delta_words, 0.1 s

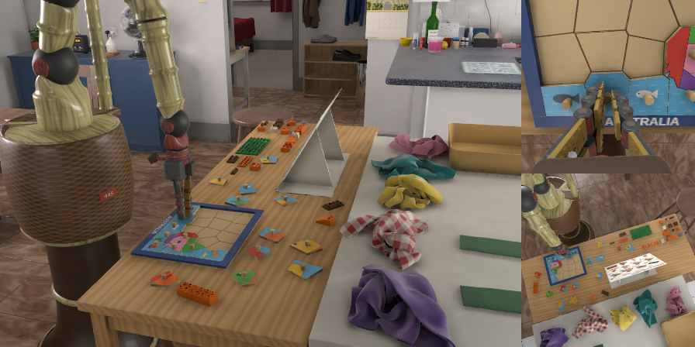R -253 691 1391, -1 100 0, -26 0 -97, 9. Base. Camera 725, -1 38 92, 100 3 0

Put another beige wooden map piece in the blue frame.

R right 0 tipaway 0 open 16 B500500500
